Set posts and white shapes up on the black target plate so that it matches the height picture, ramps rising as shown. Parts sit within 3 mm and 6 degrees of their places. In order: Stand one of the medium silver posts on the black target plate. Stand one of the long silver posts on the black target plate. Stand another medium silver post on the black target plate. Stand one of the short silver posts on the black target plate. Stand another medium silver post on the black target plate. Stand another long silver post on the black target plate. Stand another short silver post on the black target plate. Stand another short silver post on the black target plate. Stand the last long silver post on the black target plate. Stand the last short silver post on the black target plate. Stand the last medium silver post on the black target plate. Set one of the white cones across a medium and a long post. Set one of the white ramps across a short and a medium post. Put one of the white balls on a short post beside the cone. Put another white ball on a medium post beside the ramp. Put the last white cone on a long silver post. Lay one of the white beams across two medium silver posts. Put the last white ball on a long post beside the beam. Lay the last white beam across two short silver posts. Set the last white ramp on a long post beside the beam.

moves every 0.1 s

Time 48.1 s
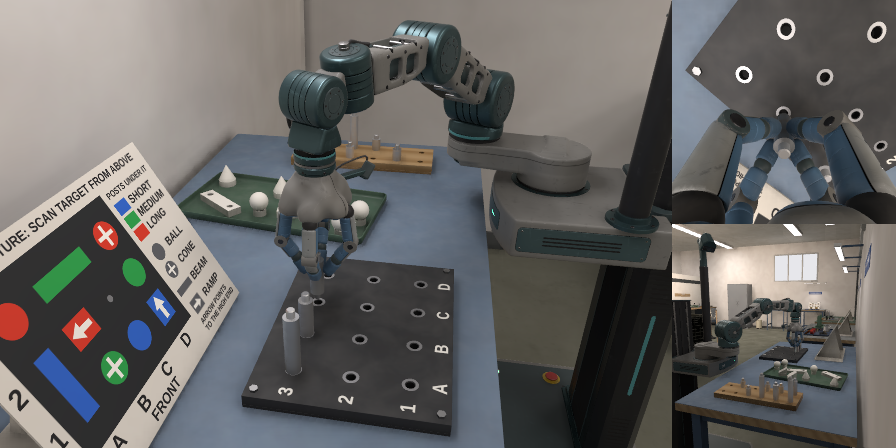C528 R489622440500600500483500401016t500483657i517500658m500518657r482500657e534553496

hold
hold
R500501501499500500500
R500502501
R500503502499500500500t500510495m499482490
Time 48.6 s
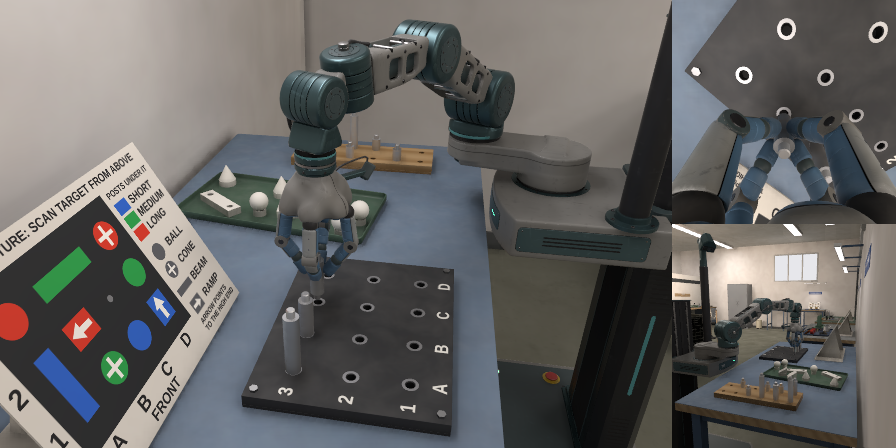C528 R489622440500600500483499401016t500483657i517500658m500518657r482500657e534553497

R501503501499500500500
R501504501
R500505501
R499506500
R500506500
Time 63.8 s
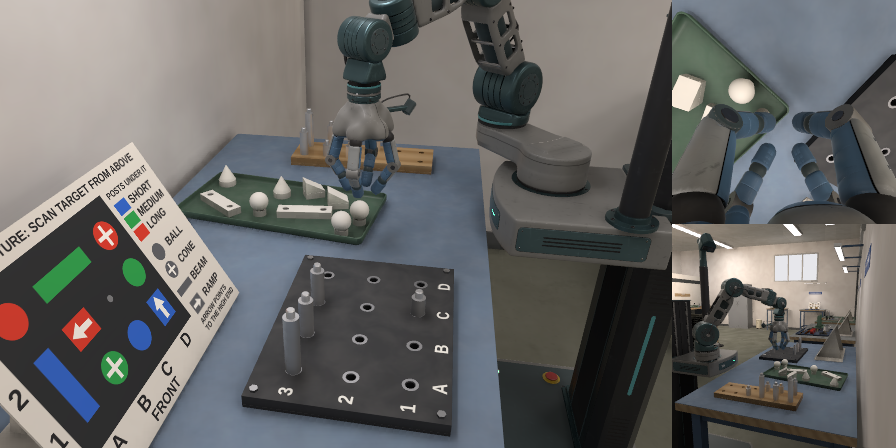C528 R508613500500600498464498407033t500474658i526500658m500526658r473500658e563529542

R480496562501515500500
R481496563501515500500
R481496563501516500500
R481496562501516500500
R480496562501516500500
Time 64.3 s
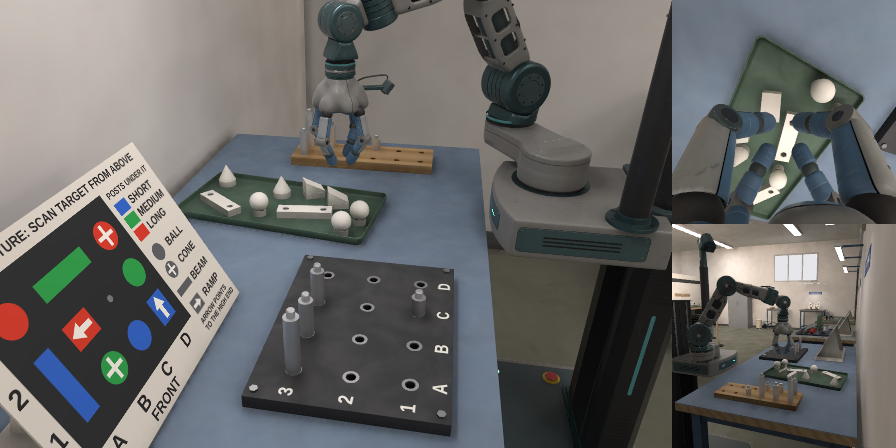C528 R498611533500600498439499421033t500474658i526500658m500526658r473500658e565527555

R480496562501516500500
R481497563501516500500e492508520
R481497562501516500500e491510520
R481496563501516500500
R480496562501515500500
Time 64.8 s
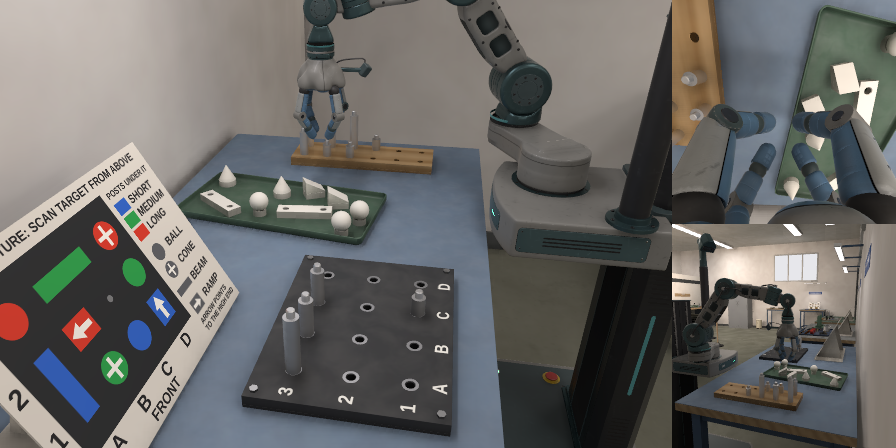C528 R489609567500600499419500441033t500474658i526500658m500526658r473500658e560531566

R480497562501514500500
R481499562501511501500
R481501561501508501500
R482508555501505501500
R485514546e480522520
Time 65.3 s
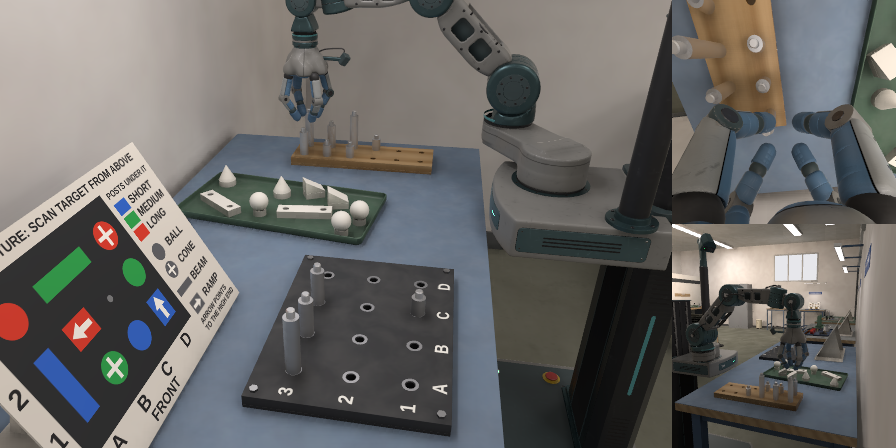C528 R480609596500600499411500455033t500474658i526500658m500526658r473500658e550538577

R490518529
R496518513
R498512502
R499505500500500500500
hold
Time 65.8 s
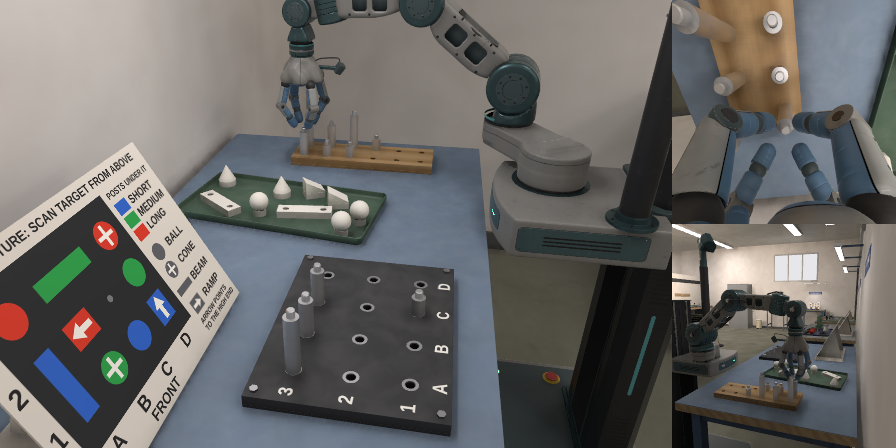C528 R478616604500600500411500455033t500474658i526500658m500526658r473500658e546544582

hold
hold
R500504498
R500508498
R500512498501500500500
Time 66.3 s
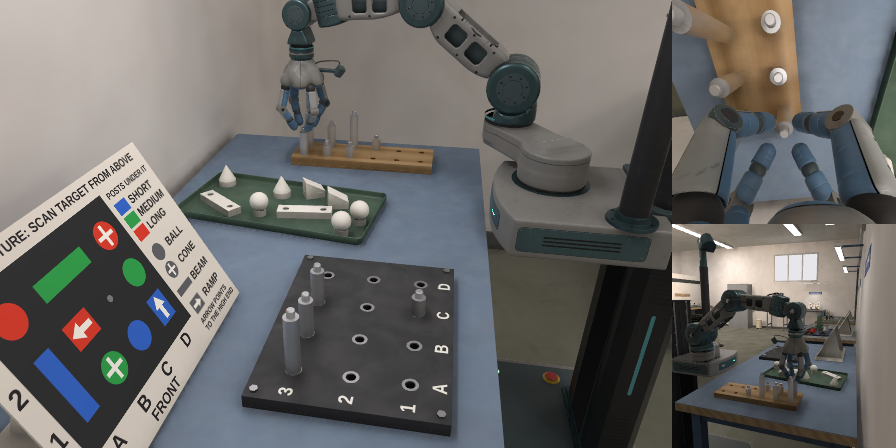C528 R478618603500600500411500455033t500474658i526500658m500526658r473500658e546544582

R500515499
R500516499
R500515500
R500512500
R500507500t500505500i494500500m500494500r506500500
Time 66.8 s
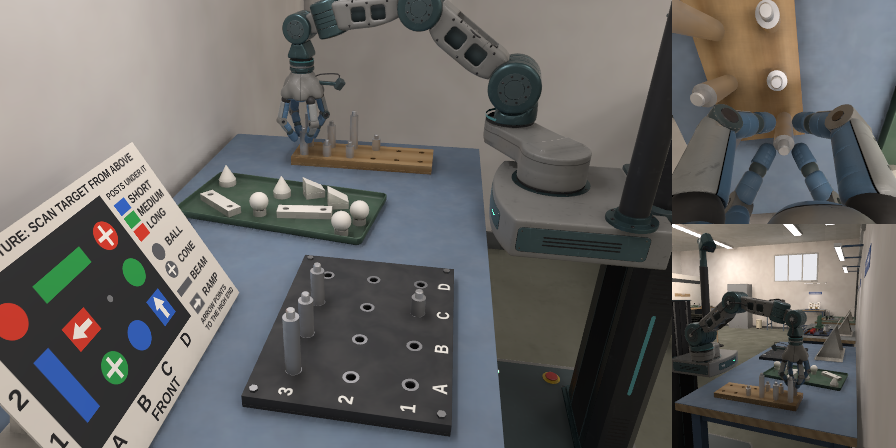C528 R478626603500600500411500455033t500474658i526500658m500526658r473500658e545546581

R500503500
Rt500505500i494500500m500494500r506500500
Rt500505500i494500500m500494500r506500500
Rt500505500i494500500m500494500r506500500
Rt500505500i494500500m500494500r506500500
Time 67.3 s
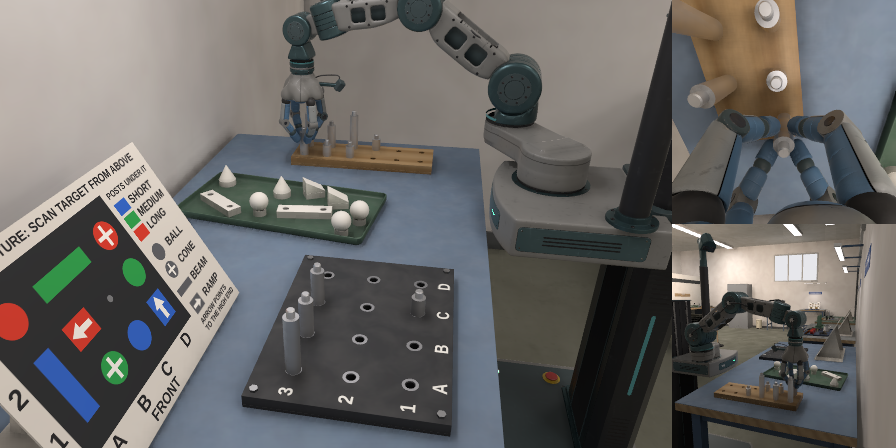C528 R478626603500600501411500455019t500481658i518500659m500519659r481500659e545546582

Rt500503498i495500497m500494497r505500497
Rt500507496i488500493m500487493r512500493
Rt500511493i481500489m500481489r519500489
Rt500512494i481500489m500481489r519500489
R500499500t500511494
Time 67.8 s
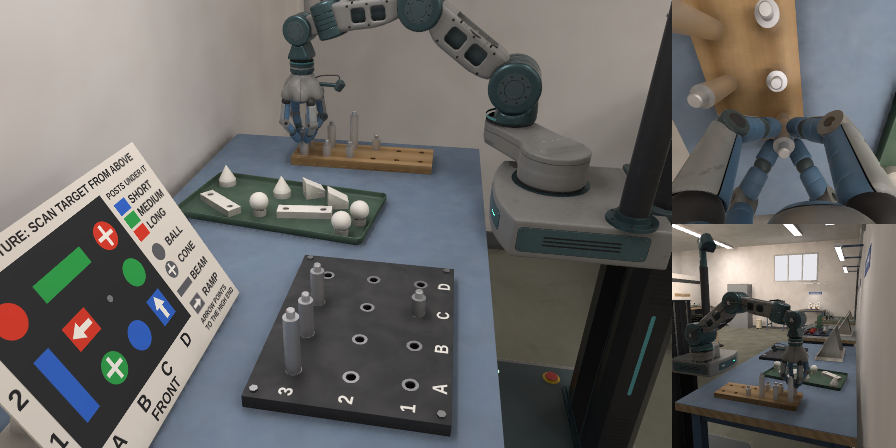C528 R478626603500600500411500455016t500483657i517500658m500518658r482500658e545546582

R500494500
R500487499r518500490
R501480496
R503476490
R507476474500499500500
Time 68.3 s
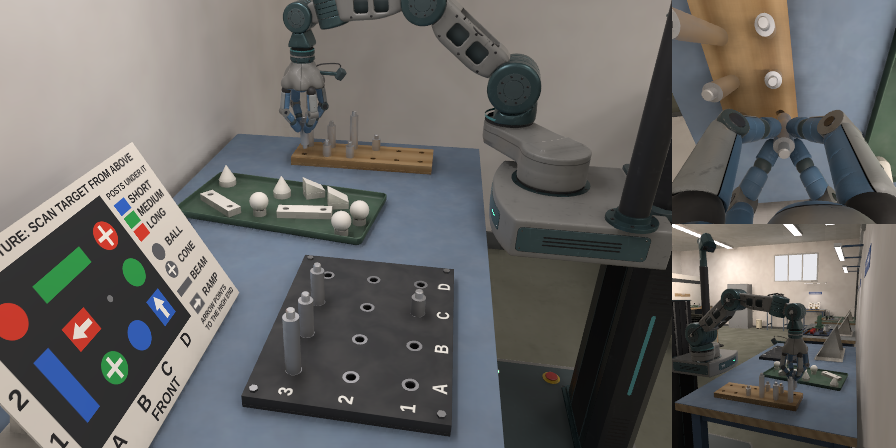C528 R478618600500600501411500455016t500483657i517500657m500518658r482500657e546543580

R511479457500498500500
R514486446500496500500
R515492441499494499500e519485478
R516496439499491499500e517490479
R516497438500489499500
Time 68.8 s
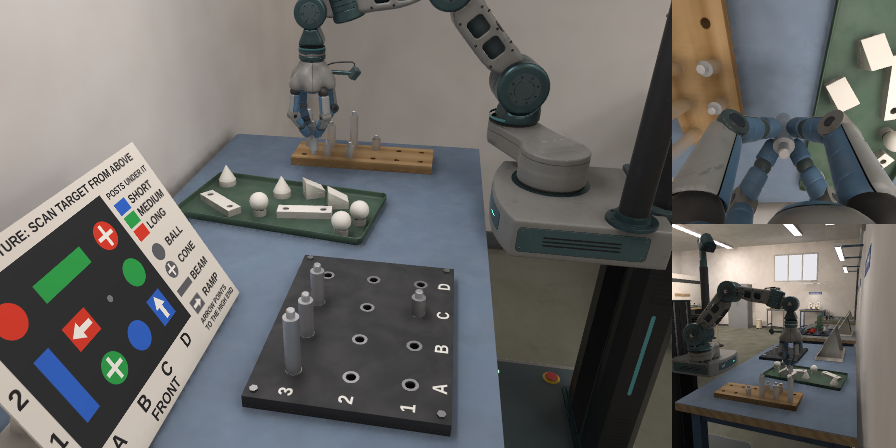C528 R485612571500600501416500445016t500483657i517500657m500518658r482500657e556534569

R516498438500487500500
R516498438499486500500
R516498439499485499500
R516498439499485499500
R515499438500485499500
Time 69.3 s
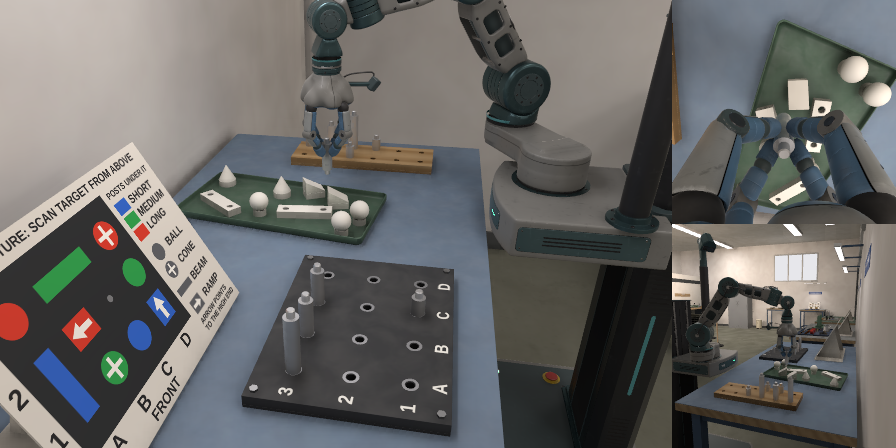C528 R493611538500600500433500426016t500483657i517500657m500518658r482500657e561529557

R516498438500485500500
R516498438499485500500e501502478
R516498439499485500500
R516499440500485499500
R516499438500485499500
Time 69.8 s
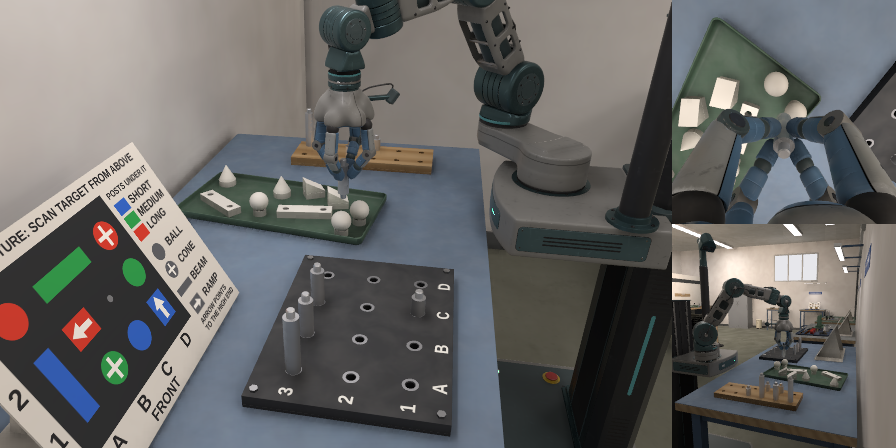C528 R501611506500600501456501410016t500483657i517500657m500518658r482500657e561529545

R516499438500486500500
R516498439499486500500
R516498439499485500500
R515498439499485500500
R516498439500485500500
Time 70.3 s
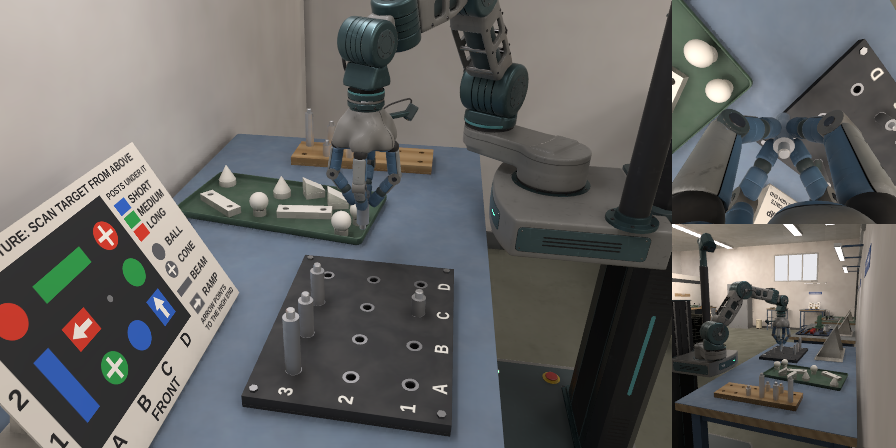C528 R509610473500600500481500402016t500483657i517500657m500518658r482500657e556531528

R516498439500485500500e491514461
R516499438500485500500
R516499438499486500500
R515500438499488500500
R515502439499489500500
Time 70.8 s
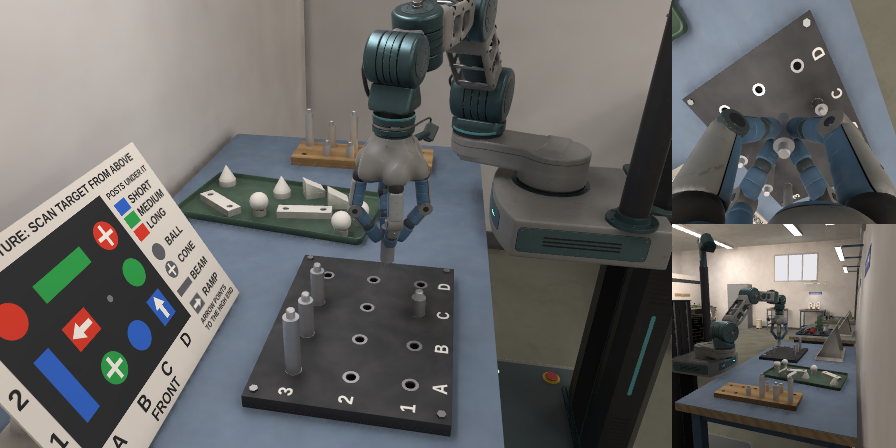C528 R517609440500600501506500400016t500483657i517500657m500518658r482500657e551538506

R516505439499492501500
R516509441499495501500
R514517449499497500500
R510523460
R505523477e499518480
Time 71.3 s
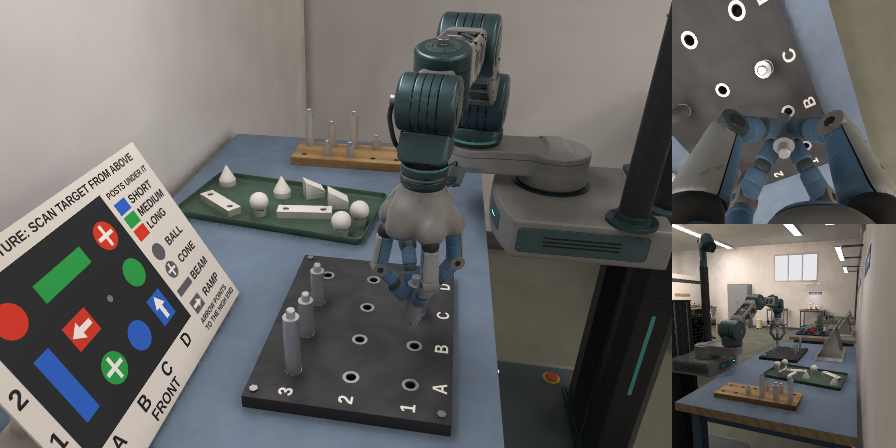C528 R524617414500600500514500401016t500483657i517500657m500518658r482500657e549547482

R502520491
R500511499
R500503501t500510495m500481489
hold
R500500500
hold
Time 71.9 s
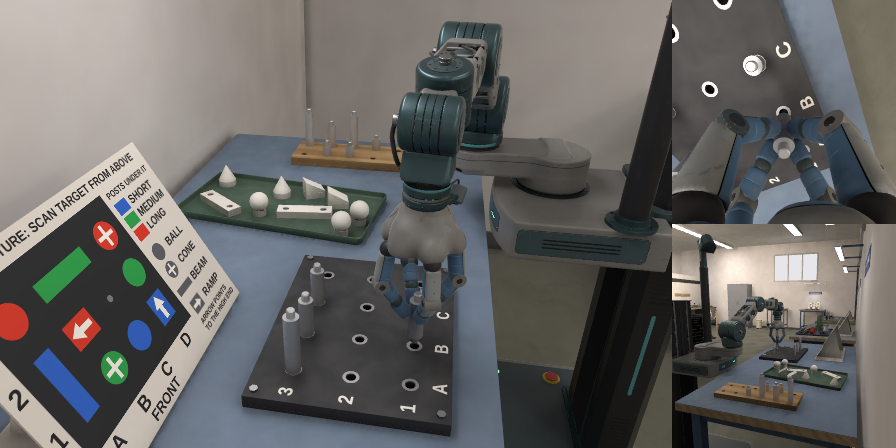C528 R524622413500600500513500401016t500483657i517500657m500518657r482500657e549551480

R500501500
R501503501
R501505502499500500500
R500505501
R500505501
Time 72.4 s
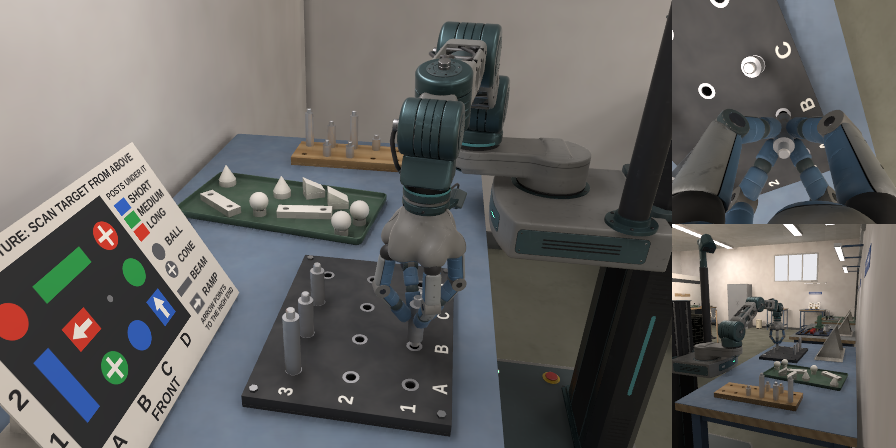C528 R524624413500600499514499401016t500483657i517500657m500518657r482500657e549551481

R500506500
R500507501
R500506501
R500505500
R500503500
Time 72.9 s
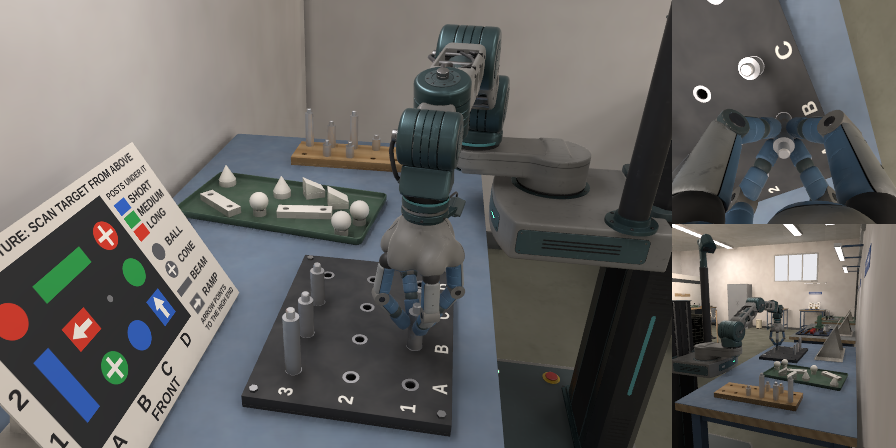C528 R524627413500600499513499401016t500483657i517500657m500518657r482500657e549552481

R500502500
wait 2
Rt500505498i490500496m500490495r509500496
Rt500501500i500500501m500500501r499500500
Rt500498500i502500500m500502500r498500500
Rt500496500i504500500m500504500r496500500
Rt500493500i508500499m500507499r493500500
Rt500492500i508500499m500507499
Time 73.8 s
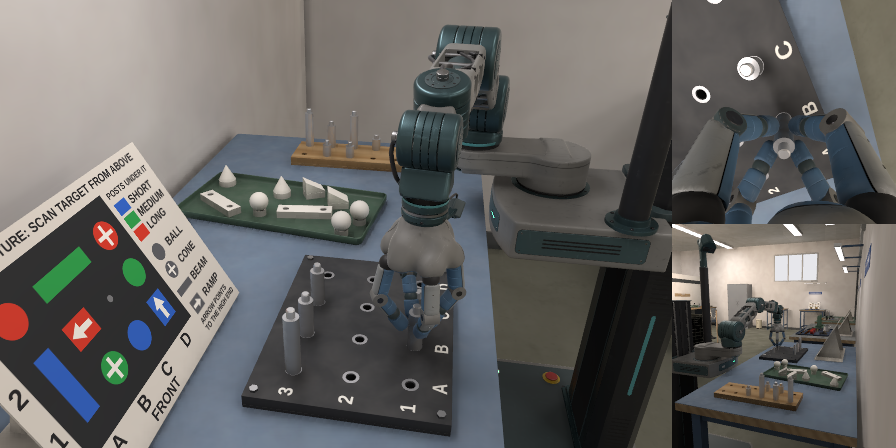C528 R524627413500600499513499401024t500478657i521500658m500522658r478500658e549552481

Rt500496501i505500500m500505500r496500500
Rt500499500i502500500m500502500
R500495500
R500486500
R500476502
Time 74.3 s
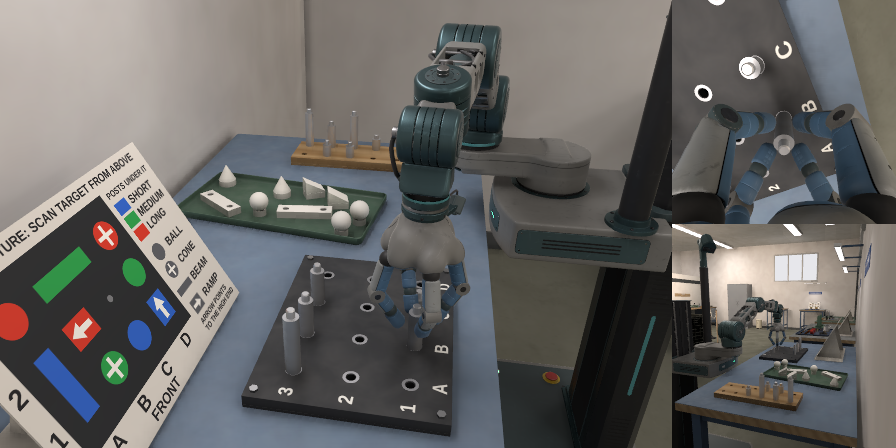C528 R524625413500600498514498401033t500474657i526500658m500526657r474500658e549551481

R500469507
R498468520
R496472538500501500500
R495479553500504500500
R495485560501507500500
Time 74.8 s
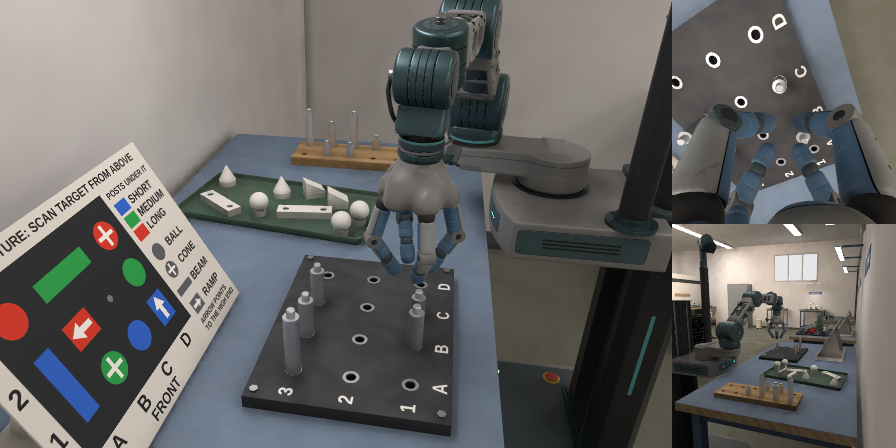C528 R523610427499600498511498401033t500475657i526500658m500526657r474500658e551541495

R495491563501510499500e510484552
R495495564501513499500
R495496565501516499500
R495496564501518500500
R495497564501519500500
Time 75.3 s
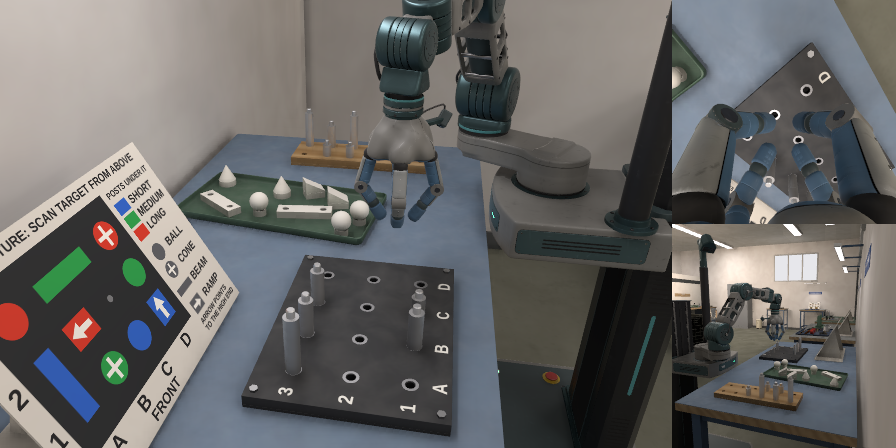C528 R521607461499600499486499401033t500475657i526500658m500526657r474500658e559532522

R495497565501519499500
R495496564501519499500
R494496564501519499500
R495496564501519500500
R495497564500519500500
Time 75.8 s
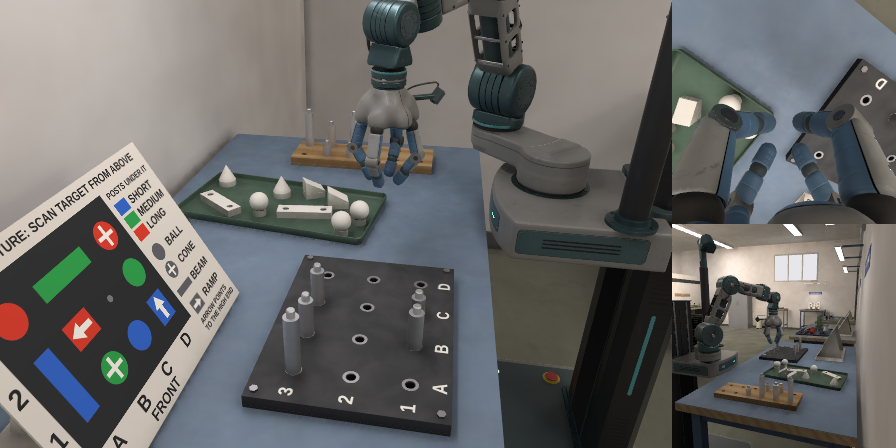C528 R518605495499600499453499412033t500475657i526500658m500526657r474500658e570525544

R495497564500519499500
R494496564501519499500
R494496564501519499500
R494497564501519500500
R495497564501519500500e516500518
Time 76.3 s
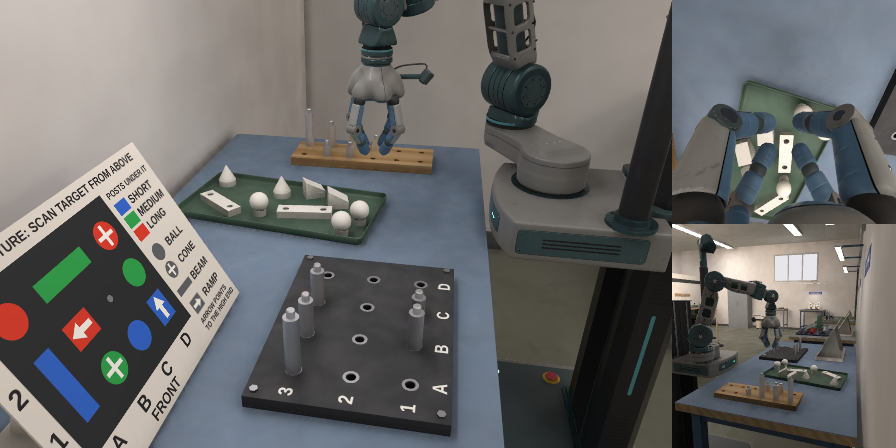C528 R516604529500600499426499433033t500475657i526500658m500526657r474500658e580522558

R495496564501519500500e512504515
R495496564501520499500e508502515
R494497563501519500500e504500515
R494498563501519500500e502503515
R495496564500519500500e498505516
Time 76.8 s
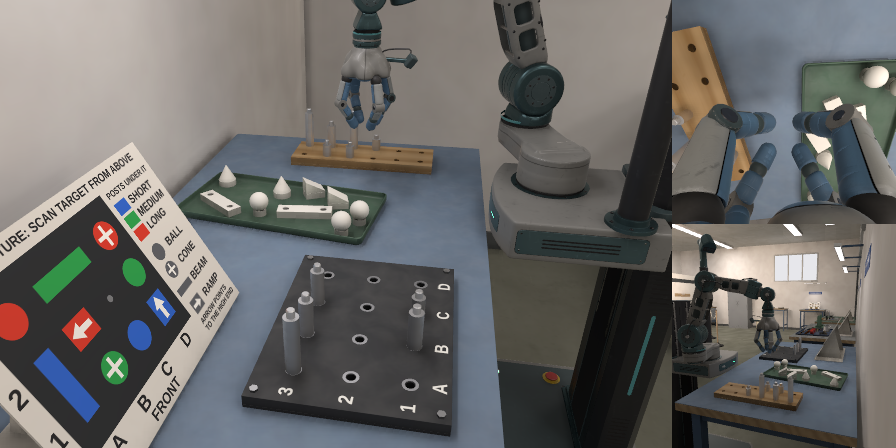C528 R514602562500600500407500463033t500475657i526500658m500526657r474500658e585523566

R495496564500518500500e495503516
R494497564501516500500e492504516
R494499563501513500500e489507518
R495500564501510500500e486509520
R495505560501507500500e485511521
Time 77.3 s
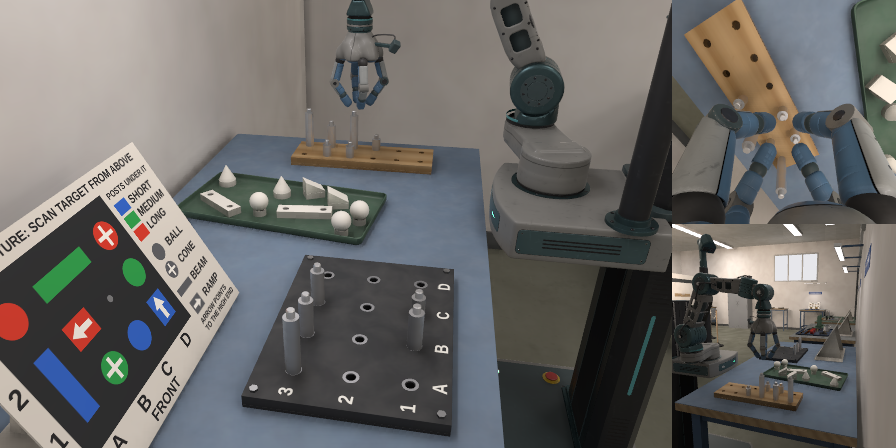C528 R512600596501600499401500489033t500475657i526500658m500526657r474500658e580527576

R494512552501504500500
R497517537
R498519520
R498515507501500501500
R499507501
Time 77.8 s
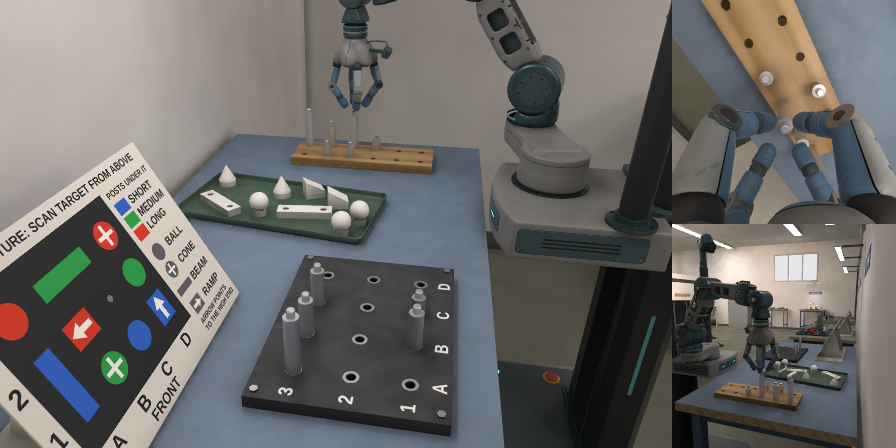C528 R510608614501600499400501493033t500475657i526500658m500526657r474500658e575531584

hold
hold
R499504498
R499509498
R499513499
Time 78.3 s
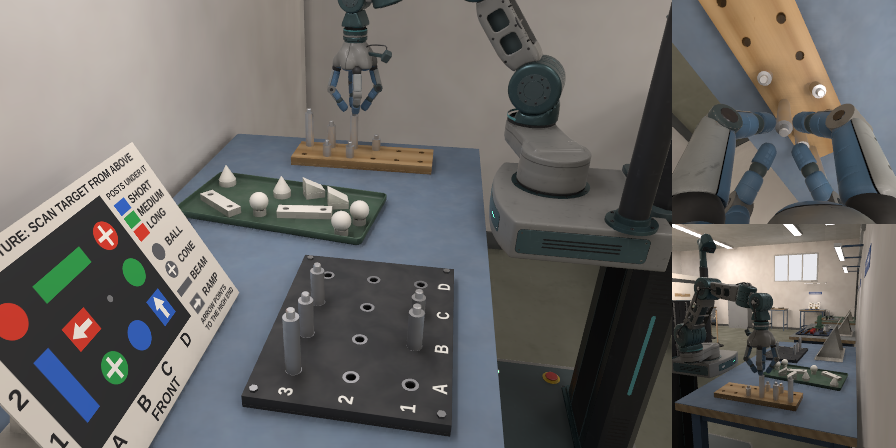C528 R510610613500600500400500493033t500475657i526500658m500526657r474500658e574532584

R500515500
R500516500
R500515500
R500512500
R500507500t500504500i495500500m500495500r505500500
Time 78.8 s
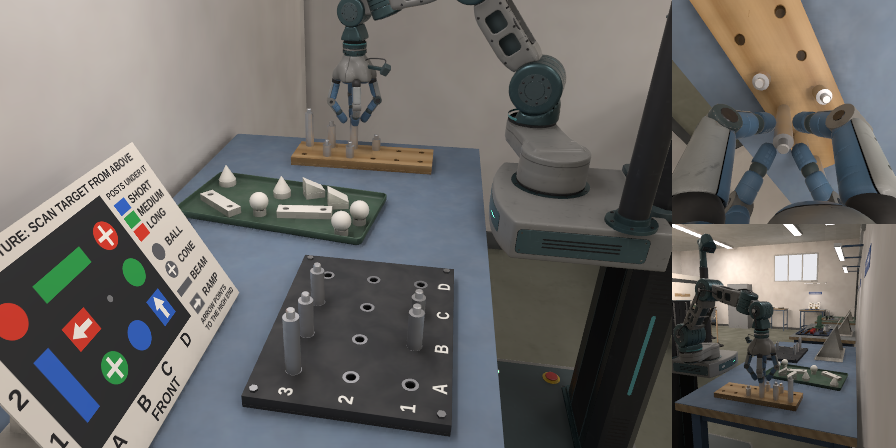C528 R510618613500600500400500493033t500475657i526500658m500526657r474500658e573533584

R500503500
Rt500504500i495500500m500495500r505500500
Rt500504500i495500500m500495500r506500500
Rt500504500i495500500m500495500r505500500
Rt500504500i495500500m500495500r506500500
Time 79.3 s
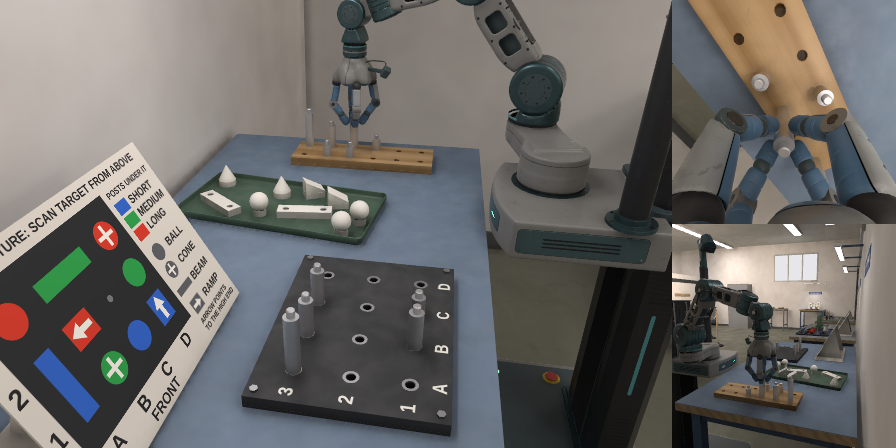C528 R510619613500600500400500493021t500480657i520500658m500520658r480500658e573533584

Rt500499500i499500500m500497500r501500500
Rt500504498i493500496m500493496r508500496
Rt500508496i486500493m500487493r515500492
Rt500512494i481500490m500482490r520500489
R500499500
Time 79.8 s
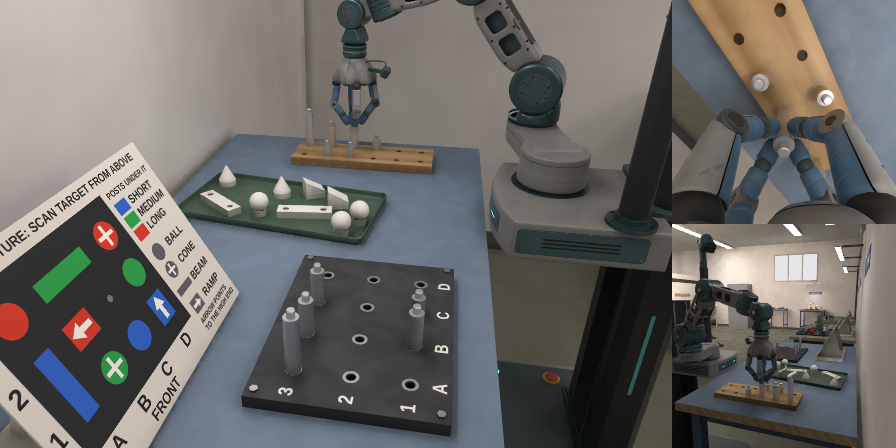C528 R510619613500600500400500493017t500482657i518500657m500517657r483500658e573533584

R500493500r518500490
R500486500
R500477500
R500471498
R499467490
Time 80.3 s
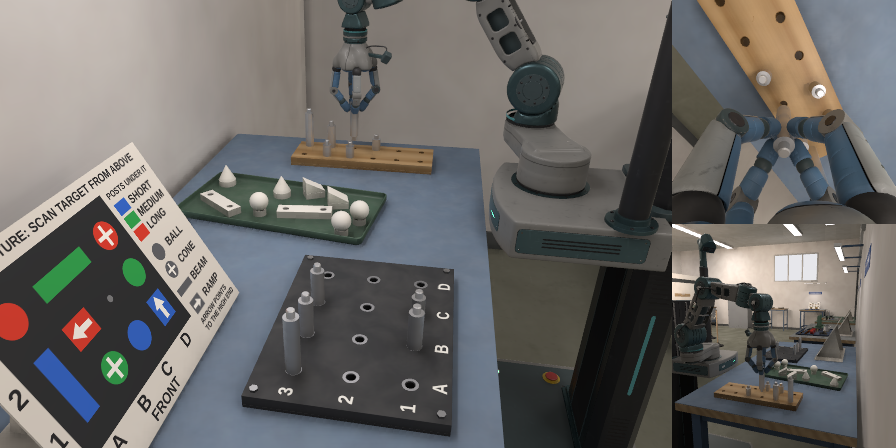C528 R510609612500600500400500493016t500482656i518500657m500517657r483500657e574531583

R498469479
R496476462500497500500
R494484446500495500500
R493492437500491499500e504494478
R494498435500487499500e502497480
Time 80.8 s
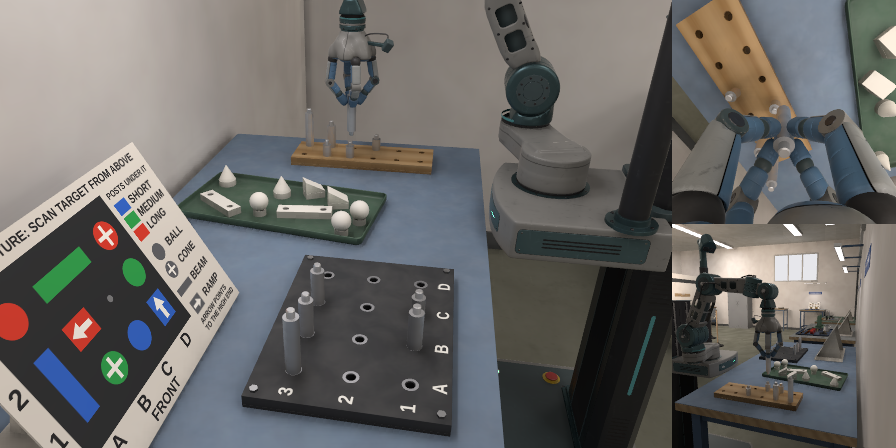C528 R507599588500600501401500483016t500482656i518500657m500517657r483500657e577526574

R494502435500483500500e499499481
R494502434499482500500e495496481
R493502434499481500500e492497481
R493503434499480500500e489499481
R494502434500480500500e487502480
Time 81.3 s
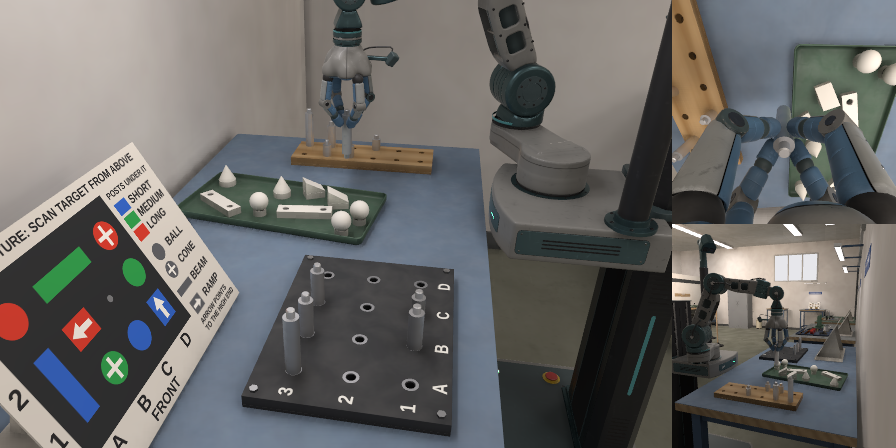C528 R503601553500600501413500451016t500482656i518500657m500517657r483500657e575525564

R494502434500481500500
R493503435499481500500
R493503435499480500500
R493502435499480500500
R494502434500481500500
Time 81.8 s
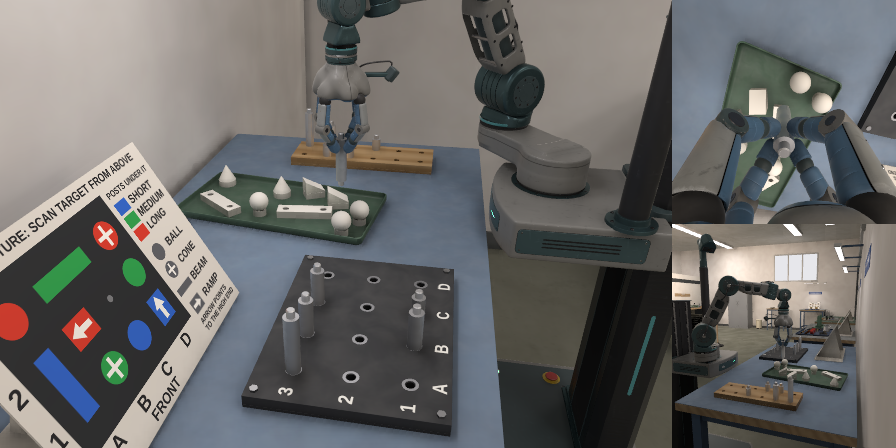C528 R499602519500600500435500424016t500482656i518500657m500517657r483500657e565527551

R493502434500481500500
R494503434499481500500e476511467
R493503435499481500500e476514465
R494503435500482500500e477516461
R493505435500485501500
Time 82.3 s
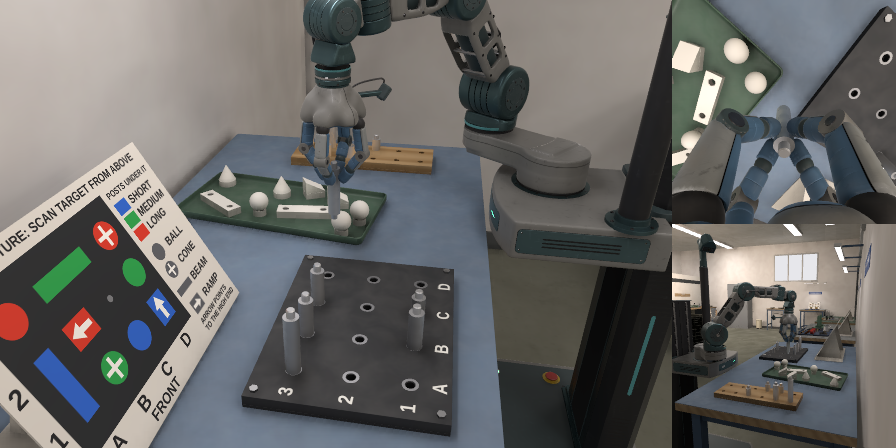C528 R496603487501600501462501408016t500482656i518500657m500517657r483500657e551533532

R494508436499488501500
R494513443499492501500
R495518453
R497521471
R499519487499500500500
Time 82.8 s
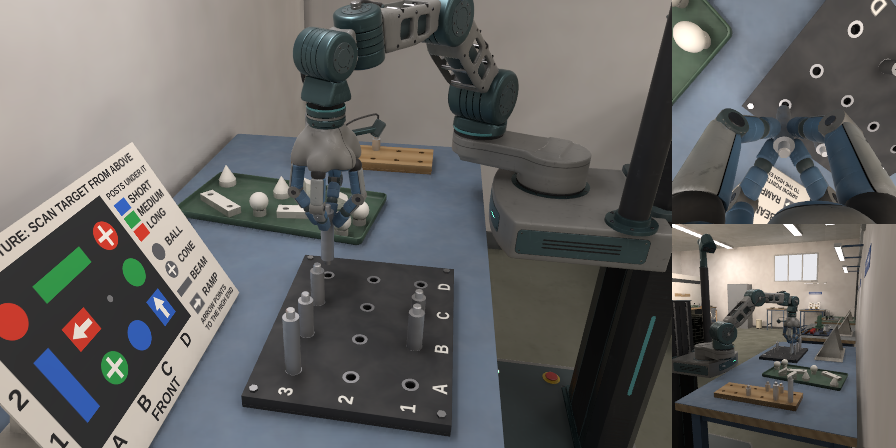C528 R493612460500600501473501404016t500482656i518500657m500517657r483500657e542541513

R500511498
R500504500
hold
hold
hold
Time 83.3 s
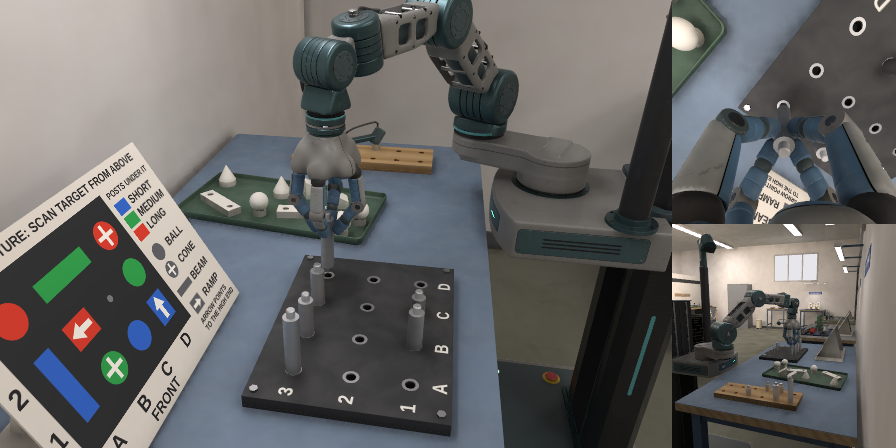C528 R493614460500600500474500404016t500482656i518500657m500517657r483500657e541542513

hold
R500501501
R500503501499500500500
R500505501
R500506501
R500506500
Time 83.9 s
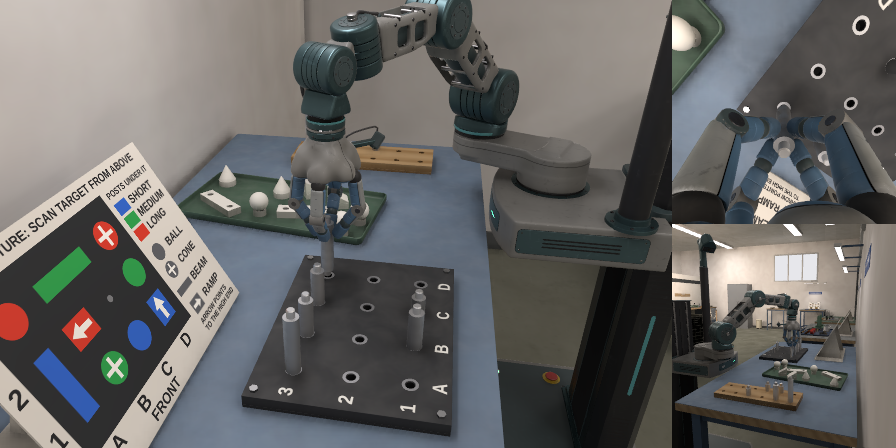C528 R493617460500600499474499404016t500482656i518500657m500517657r483500657e541542513

R500506500t500509496i482499490r518499490
R500506500
R500505500
R500504500
R500503500
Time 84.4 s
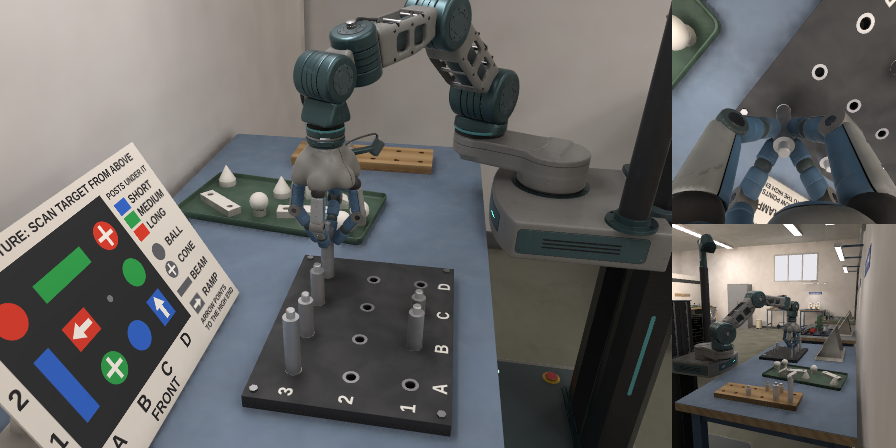C528 R493619460500600499474499404016t500482657i518500657m500517657r483500657e541543513

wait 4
Rt500505498i491499496m500491496r509499496
Rt500500499i500500499m500499500r501500500
Rt500498500i502500500m500502500r498500500
Rt500496500i504500500m500504500r496500500
Rt500493500i506500500m500507499r492500499
Rt500493501i507500500m500507500
Rt500497501i504500500r495500500
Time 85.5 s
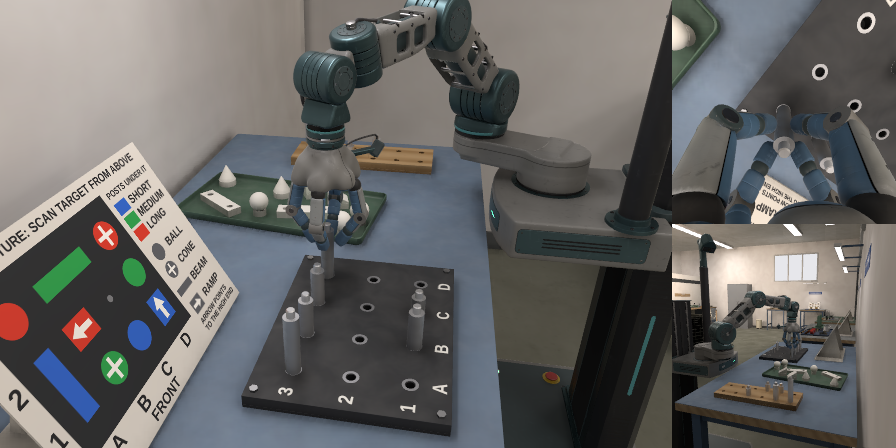C528 R493620460500600499474499404030t500475657i524500657m500524657r476500657e541543513

hold
R500495500
R500487500
R501478502
R502471505
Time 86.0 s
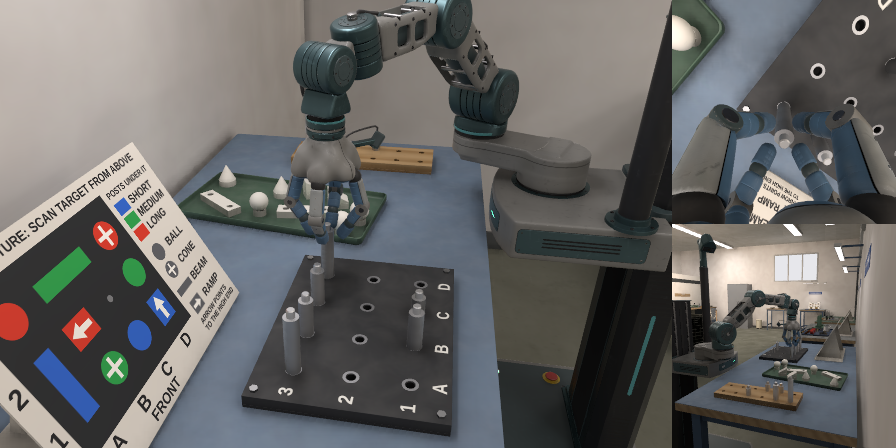C528 R493616460500600499474499404033t500475658i526500657m500526657r474500658e541541513

R503470517e507490514
R506476534500501500500e513489527
R510485549500504500500
R512492557500508500500
R512499560501512499500
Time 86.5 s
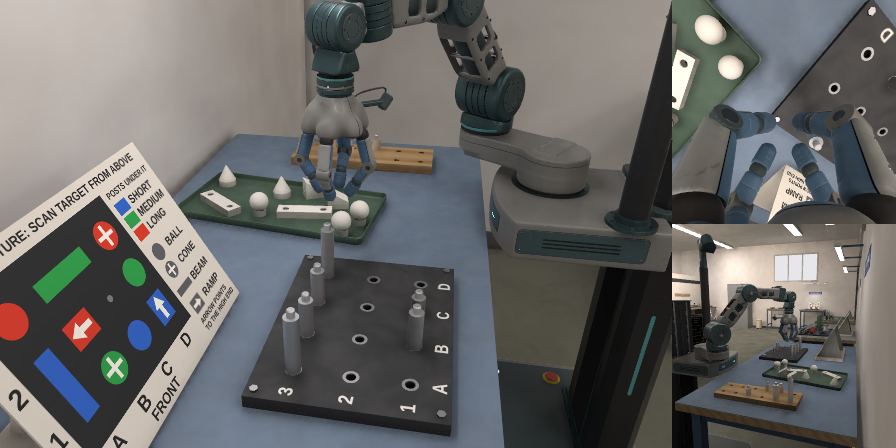C528 R496604476499600499470498405033t500475658i526500657m500526657r474500658e550534528

R512503561501515499500
R513504562501518499500
R513504562500519499500
R512504561500519499500
R512505561501519500500
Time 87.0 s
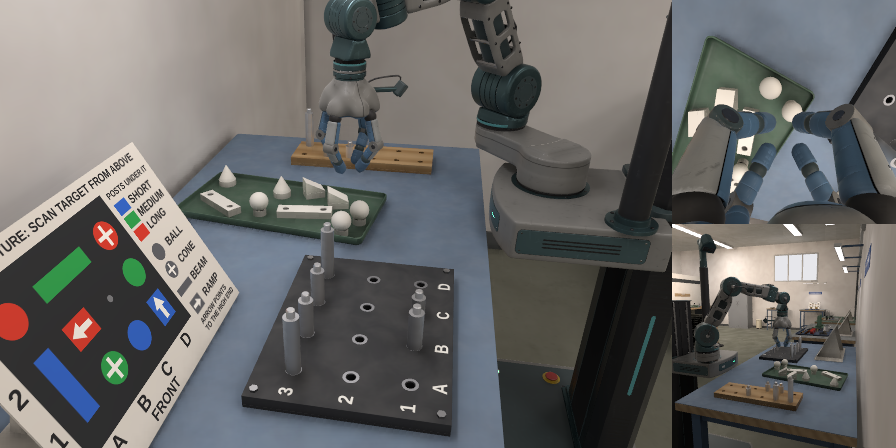C528 R504606511500600499440499420033t500475658i526500657m500526657r474500658e565527548

R512505562501520500500
R512504562500520499500
R512504561500519499500e524499523
R512505561501519499500
R513505561501519500500
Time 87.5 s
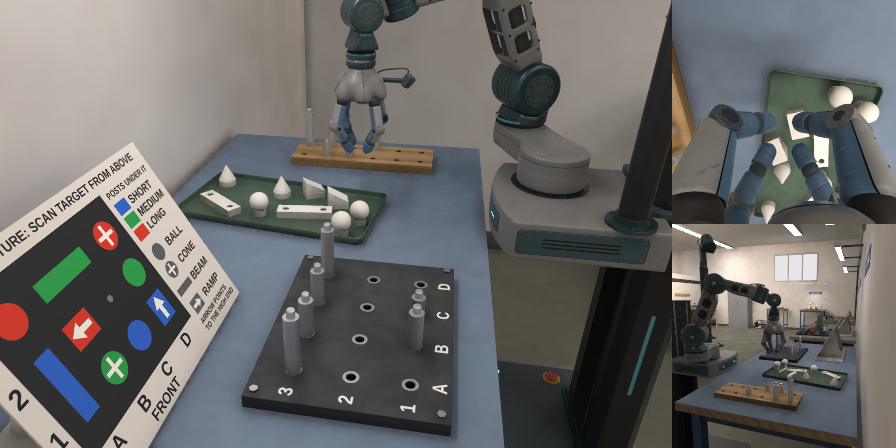C528 R511609544500600499416500446033t500475658i526500657m500526657r474500658e578525561

R512505561501519500500
R512505562500520500500
R512504561500520500500
R512504561501519500500
R512505561501518499500
